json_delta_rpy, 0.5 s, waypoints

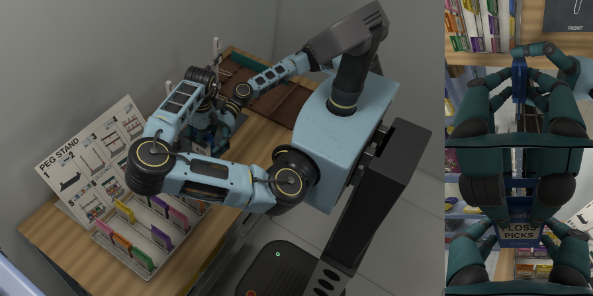R 388 95 1117, -2 98 -20, 100 2 1, 75, tips 19 -45 131, 19 46 131, -19 46 131, -19 -46 131. L 388 98 1156, 1 0 -100, 3 -100 0, 17, tips 19 17 131, 19 -16 131, -19 -16 131, -19 17 131. Base. Camera -84 669 2015, 36 -52 -77, -82 -58 0

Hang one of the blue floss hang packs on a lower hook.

{"right": {"grip": 0.46, "thumb": {"thumb_x": -0.6, "thumb_y": 10.5, "thumb_z": 0.0}, "index": {"index_x": 0.0, "index_y": -11.2, "index_z": 0.0}, "middle": {"middle_x": 0.0, "middle_y": -10.8, "middle_z": 0.0}, "ring": {"ring_x": 0.0, "ring_y": 12.1, "ring_z": 0.0}}, "left": {"position": {"x": -0.3, "y": 0.5, "z": 0.7}, "grip": 0.02, "thumb": {"thumb_x": 0.0, "thumb_y": -5.6, "thumb_z": -2.0}, "index": {"index_x": 0.0, "index_y": 9.4, "index_z": -3.3}, "middle": {"middle_x": 0.0, "middle_y": 9.6, "middle_z": -3.4}, "ring": {"ring_x": 0.0, "ring_y": -10.0, "ring_z": -3.7}}, "base": {"forward": -0.3, "left": 0.0, "turn_left": 0.0}}
